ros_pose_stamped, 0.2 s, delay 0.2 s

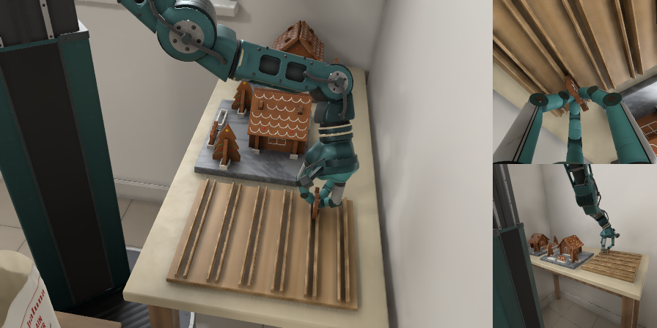R 356 407 44, -13 2 -99, -97 21 13, 4, tips 0 -8 151, 13 7 153, -7 4 150. Base. Camera 823 -107 658, -64 45 -62, 54 84 5
pose: {position: {x: 0.3557, y: 0.4069, z: 0.0436}, orientation: {x: 0.627, y: -0.777, z: -0.046, w: 0.044}}
gripper: {position: 0.0044}
thumb: {thumb_x: 0.0000, thumb_y: -0.0083, thumb_z: 0.1506}
index: {index_x: 0.0128, index_y: 0.0074, index_z: 0.1527}
middle: {middle_x: -0.0073, middle_y: 0.0042, middle_z: 0.1497}
base: {forward: 0.0000, left: 0.0000, turn_left: 0.000}

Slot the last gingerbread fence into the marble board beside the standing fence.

pose: {position: {x: 0.3537, y: 0.4061, z: 0.0669}, orientation: {x: 0.627, y: -0.777, z: -0.046, w: 0.044}}
gripper: {position: 0.0000}
thumb: {thumb_x: 0.0000, thumb_y: 0.0039, thumb_z: 0.1434}
index: {index_x: -0.0089, index_y: -0.0052, index_z: 0.1384}
middle: {middle_x: 0.0074, middle_y: -0.0043, middle_z: 0.1392}
base: {forward: -0.0002, left: 0.0000, turn_left: 0.000}
